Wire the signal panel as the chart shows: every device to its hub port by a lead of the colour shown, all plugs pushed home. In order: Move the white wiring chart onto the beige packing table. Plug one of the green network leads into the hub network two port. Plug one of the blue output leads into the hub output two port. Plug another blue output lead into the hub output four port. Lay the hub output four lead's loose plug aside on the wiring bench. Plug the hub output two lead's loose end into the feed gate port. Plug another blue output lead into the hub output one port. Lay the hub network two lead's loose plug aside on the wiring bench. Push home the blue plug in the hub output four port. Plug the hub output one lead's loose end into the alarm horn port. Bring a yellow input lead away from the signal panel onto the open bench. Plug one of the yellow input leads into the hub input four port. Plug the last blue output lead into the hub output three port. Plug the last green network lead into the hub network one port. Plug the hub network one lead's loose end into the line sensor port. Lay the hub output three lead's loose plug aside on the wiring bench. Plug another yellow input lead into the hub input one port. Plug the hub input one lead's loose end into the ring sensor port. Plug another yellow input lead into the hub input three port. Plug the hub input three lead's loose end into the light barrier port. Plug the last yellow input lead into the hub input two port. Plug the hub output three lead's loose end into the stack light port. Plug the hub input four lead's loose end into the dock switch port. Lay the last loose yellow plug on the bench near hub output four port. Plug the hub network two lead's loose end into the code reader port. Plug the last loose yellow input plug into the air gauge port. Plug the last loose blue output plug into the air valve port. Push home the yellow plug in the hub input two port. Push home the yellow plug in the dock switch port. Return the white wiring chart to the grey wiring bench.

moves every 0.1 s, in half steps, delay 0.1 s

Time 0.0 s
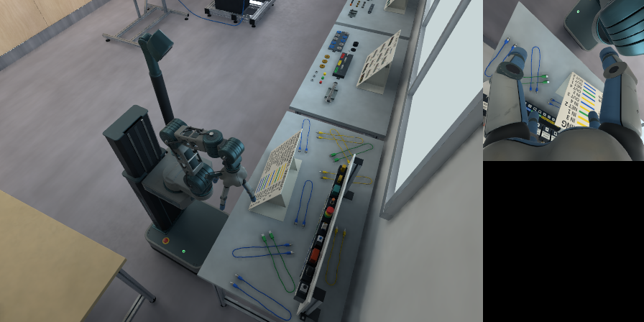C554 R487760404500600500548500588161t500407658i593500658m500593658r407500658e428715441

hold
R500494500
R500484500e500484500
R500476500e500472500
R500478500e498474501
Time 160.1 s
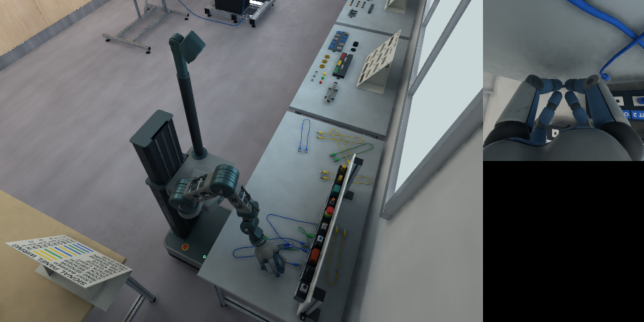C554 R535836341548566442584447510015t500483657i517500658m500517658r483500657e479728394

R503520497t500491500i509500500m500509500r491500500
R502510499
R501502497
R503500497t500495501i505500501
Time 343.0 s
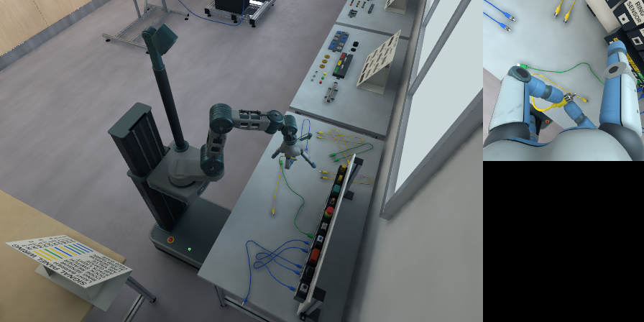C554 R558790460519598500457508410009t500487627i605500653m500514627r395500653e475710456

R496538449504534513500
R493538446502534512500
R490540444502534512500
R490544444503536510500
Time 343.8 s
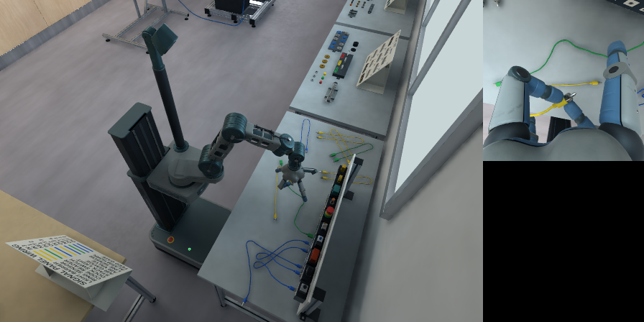C554 R555810438503600500416502445009t500487627i605500653m500514627r395500653e488715448

R484566444501536502500
R485572446500534500500
R484574452500530500500
R486580458498524501500
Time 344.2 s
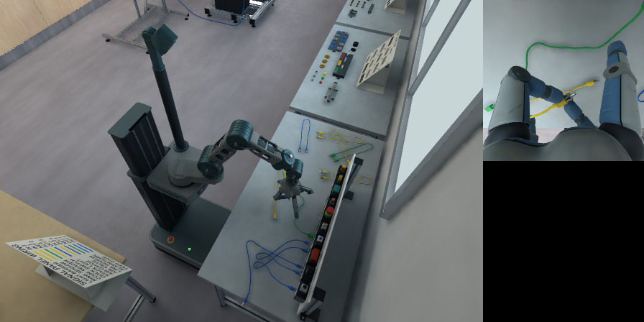C554 R552824426501600500405501470009t500487627i605500653m500514627r395500653e494719442

R489582466498520501500
R492572475500514500500
R494558483499510498500
R494544487499506498500
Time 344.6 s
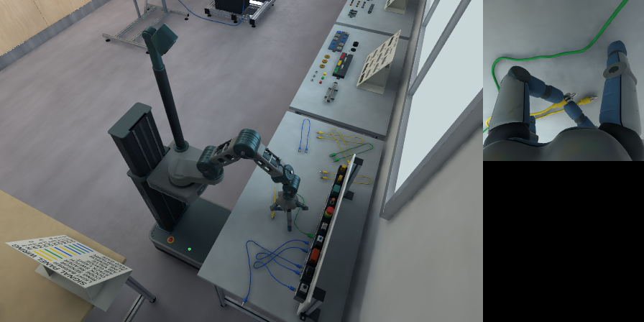C554 R550841419499600500401499485009t500487627i605500653m500514627r395500653e501726435

R496532493
R494530496501502502500
Ri499500501r503500502
R496528499
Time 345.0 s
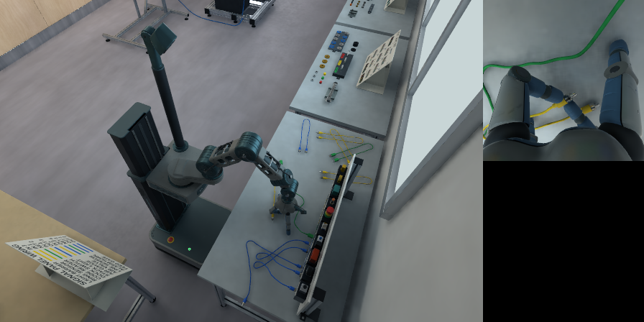C554 R549845417501600499401501487009t500487627i607500652m500514627r391500650e503727434

hold
Ri499500500r503500502
hold
hold
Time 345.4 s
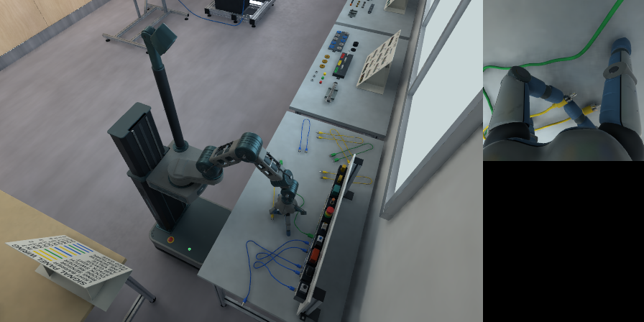C554 R549845416501600500401501488009t500487627i610500650m500514627r389500649e503728434

hold
hold
hold
hold
